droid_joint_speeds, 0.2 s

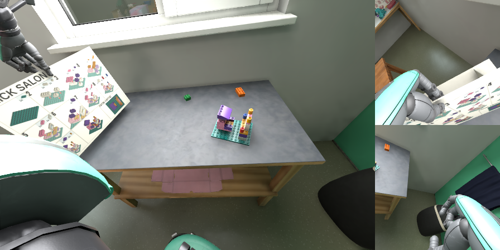R joints 63 113 -17 138 103 -72 41, 380 -298 355, 1 0 -100, 100 0 1, 28, tips 16 17 107, 16 76 108, 7 43 74, -10 40 66, -22 40 59. L joints 51 108 -31 69 78 -96 75, 310 747 326, 12 -22 -97, 30 -92 24, 0, tips 14 -37 124, 25 -49 125, 6 -51 125, -10 -43 55, -22 -42 50. Torso joints 172. Base. Head 32 36. Camera 168 47 514, 54 43 -72, 52 -85 -12

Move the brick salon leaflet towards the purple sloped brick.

[0.00, 0.00, 0.00, 0.00, 0.00, 0.00, 0.00, 0.71, 0.000, 0.000, 0.000, 0.000, 0.000, 0.000, 0.000, 0.000, 0.000, 0.000, 0.000, 0.000, 0.000, 0.000, 0.000, 0.02, 0.01, -0.01, 0.08, 0.01, 0.00, -0.01, 1.00, 0.000, 0.000, 0.000, 0.000, 0.000, 0.000, 0.000, 0.000, 0.000, 0.000, 0.000, 0.000, 0.000, 0.000, 0.000, 0.000, 0.000, 0.000, 0.00, 0.00, 0.00]
